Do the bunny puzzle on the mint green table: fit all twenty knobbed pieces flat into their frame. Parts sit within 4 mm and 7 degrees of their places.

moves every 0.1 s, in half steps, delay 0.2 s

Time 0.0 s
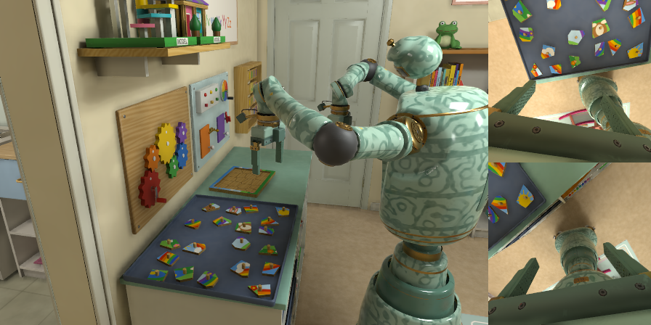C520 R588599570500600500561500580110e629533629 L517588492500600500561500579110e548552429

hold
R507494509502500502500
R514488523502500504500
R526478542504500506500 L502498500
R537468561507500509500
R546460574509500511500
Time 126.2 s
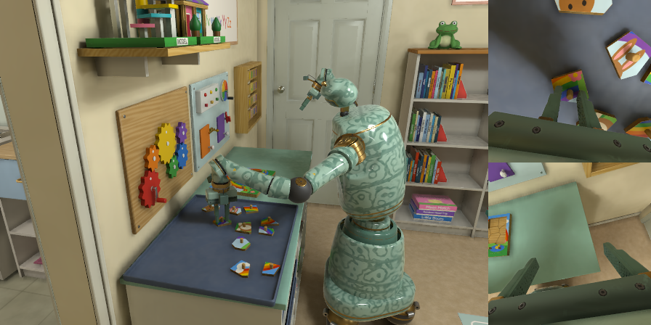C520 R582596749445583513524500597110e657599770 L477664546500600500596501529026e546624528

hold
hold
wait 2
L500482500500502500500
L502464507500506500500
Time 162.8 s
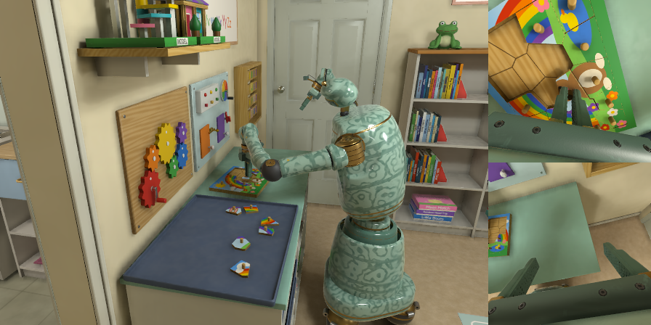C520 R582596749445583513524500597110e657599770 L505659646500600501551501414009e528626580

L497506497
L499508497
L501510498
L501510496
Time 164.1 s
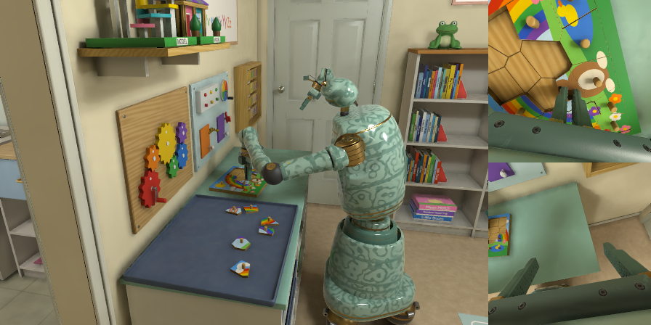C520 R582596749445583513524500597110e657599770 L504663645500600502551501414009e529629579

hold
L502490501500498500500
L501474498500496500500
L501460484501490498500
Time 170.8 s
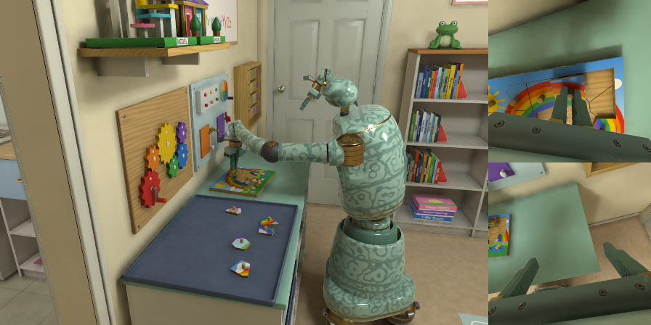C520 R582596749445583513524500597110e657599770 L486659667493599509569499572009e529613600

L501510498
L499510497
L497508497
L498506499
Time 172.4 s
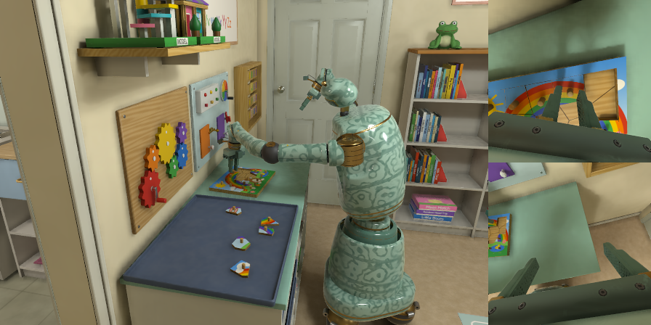C520 R582596749445583513524500597110e657599770 L486659667494599510571497570026e529614601

L506466411497524497500
L506482401497524497500
L506492394497524497500
L506498394496524499500
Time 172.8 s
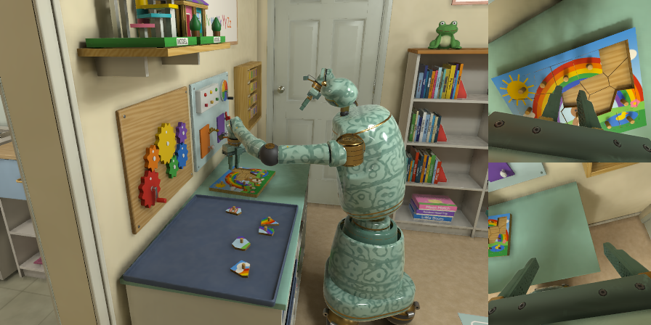C520 R582596749445583513524500597110e657599770 L487651650496599509581498558026e526611587

L506500394494524498500
L506500394495524496500
L506500392497524497500
L506500394496524499500
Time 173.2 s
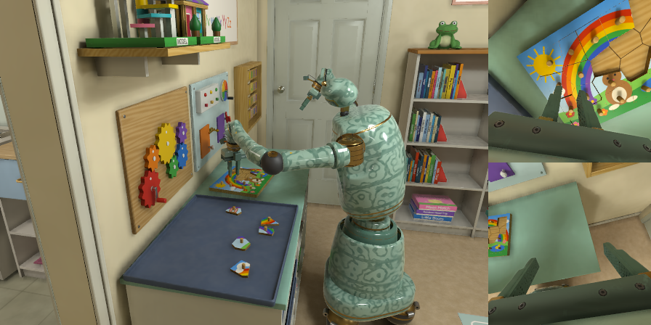C520 R582596749445583513524500597110e657599770 L487650625498600507591499540026e527613562

L506500394494524498500
L506500394494524498500
L505500396496524499500e532510437
L504502394496524499500e535512440
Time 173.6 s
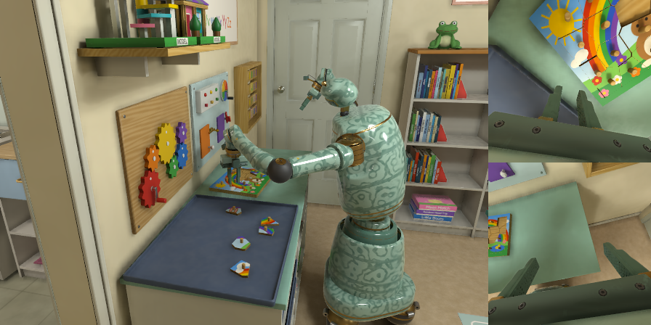C520 R582596749445583513524500597110e657599770 L488650601499600505597499523026e534614545

L505504396496524499500e535510444
L506508407496524499500
L506514420496524501500
L504518438496522501500
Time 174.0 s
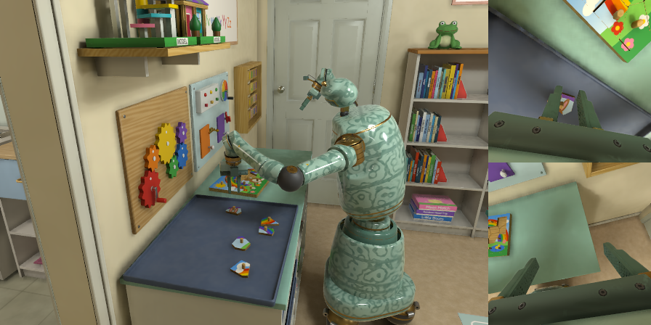C520 R582596749445583513524500597110e657599770 L489652579500600503600499505026e542617532

L501520458496518501500
L501518477498512499500
hold
hold
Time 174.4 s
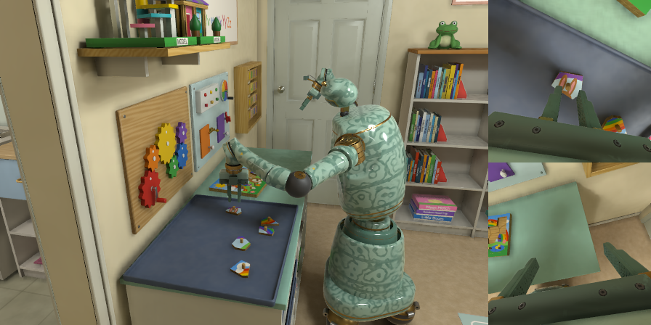C520 R582596749445583513524500597110e657599770 L489656569500600500600500491026e546619527

L500498500
hold
L500508500
L497522501
L496528501
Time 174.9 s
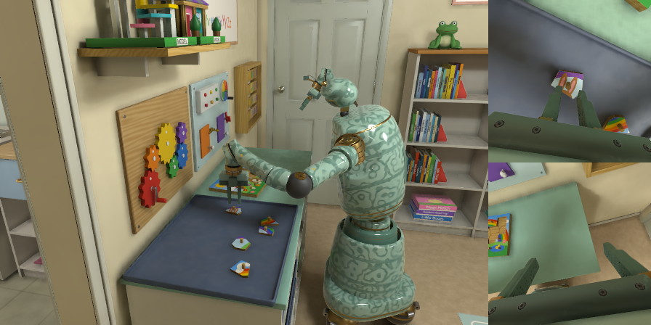C520 R582596749445583513524500597110e657599770 L489656569500600500600500491026e546619527

L498528499499500502500
L500522500
L500512500
hold
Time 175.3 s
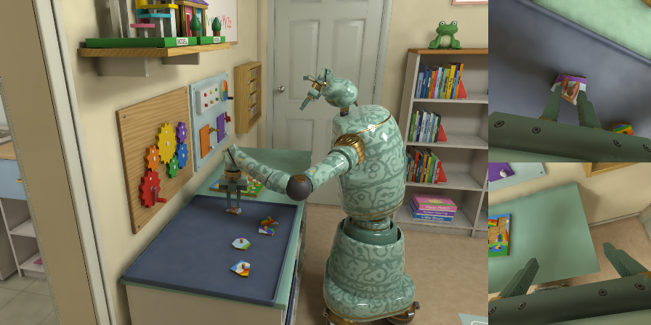C520 R582596749445583513524500597110e657599770 L488662569500600500600500491026e546623528

L501500498
L503500499500500500474
hold
hold
L500498500
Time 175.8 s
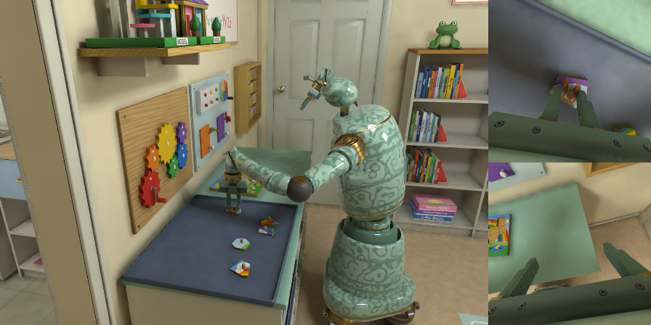C520 R582596749445583513524500597110e657599770 L488664569500600500600500491026e547623528

hold
hold
hold
hold
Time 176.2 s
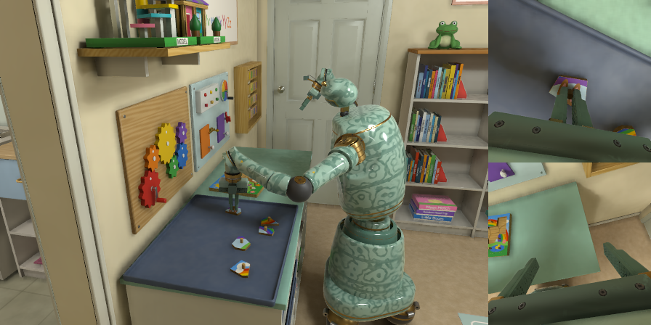C520 R582596749445583513524500597110e657599770 L488664569500600500600500491009e547623528

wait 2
L502484501500496500500
L501468503500492500500
L503456518500482500500
L505454535500470500500
L506460557500464500500
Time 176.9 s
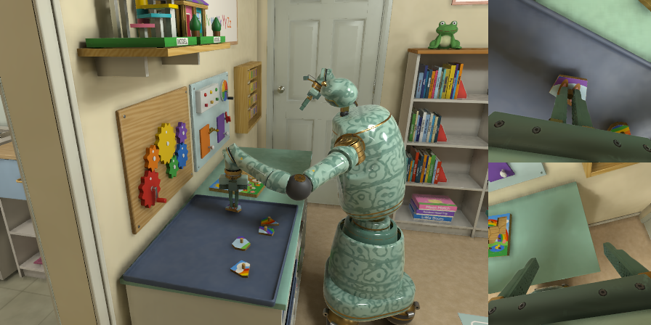C520 R582596749445583513524500597110e657599770 L488658571500600500600500498009e545620528

L508470572500464500500
L506480582502464501500
L508488585502464501500
L508494583500464500500
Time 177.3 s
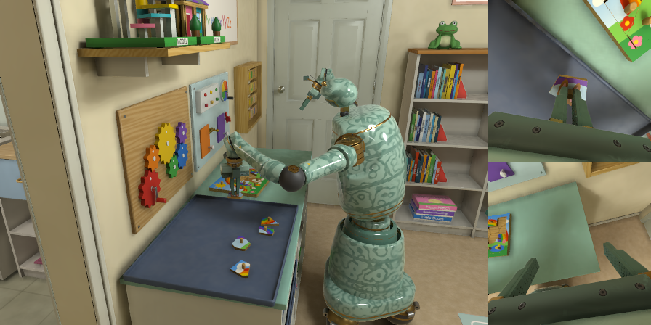C520 R582596749445583514524500597110e657599770 L490651584500600500598500522009e541615533

L508498583501464503500
L508500585501464503500
L510500585502464501500
L510498585502464501500e475492561
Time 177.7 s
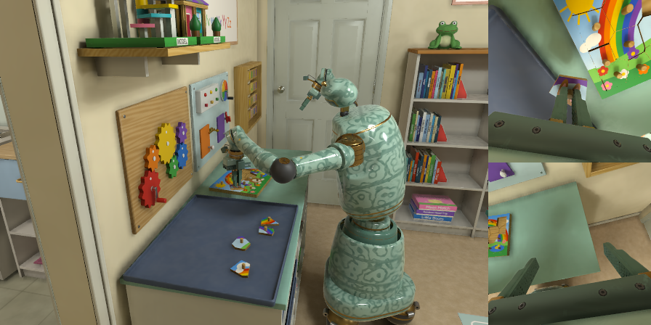C520 R582596749445583514524500597110e657599770 L492651604499600499586501551009e533611546

L508498585502464501500e479494563
L508498585502464501500e480488567
L508500583499466502500e484486566
L508502583499466502500e487488570
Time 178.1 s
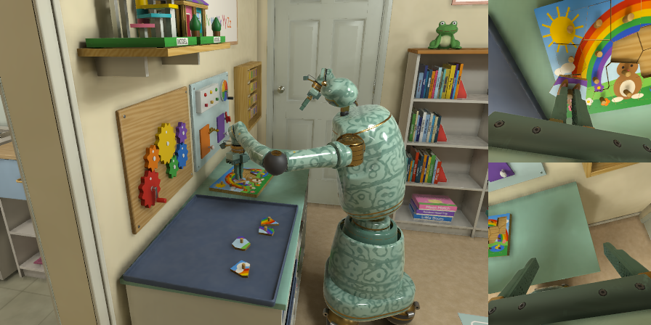C520 R582596749445583513524500597110e657599770 L493650621500600500571500570009e529609557

L508502583501464503500
L508508577501464503500
L507512568502464501500
L505520554502464501500
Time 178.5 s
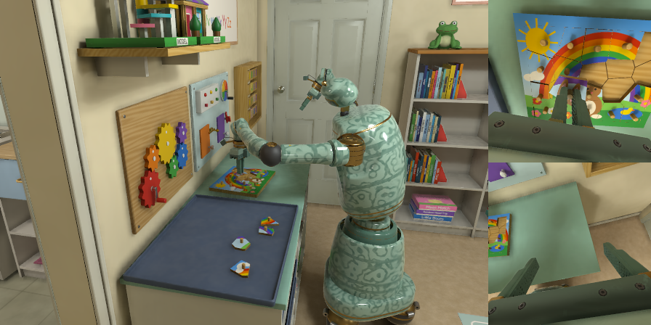C520 R582596749445583513524500597110e657599770 L496652642499600499546501589009e525606576

L503526541501468503500
L501526522502480501500
L501522504502492501500
L503512499
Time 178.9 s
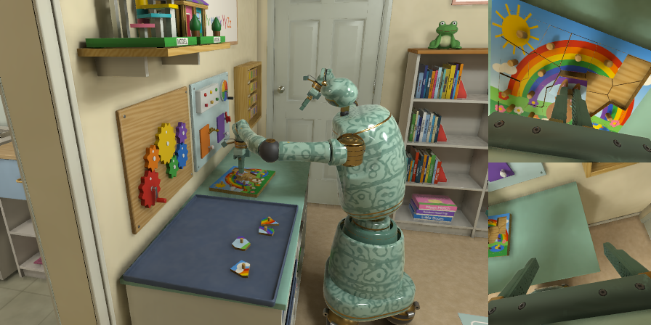C520 R582596749445583513524500597110e657599770 L496657651500600499525501597009e526607585

hold
hold
hold
L498502499
L498504499
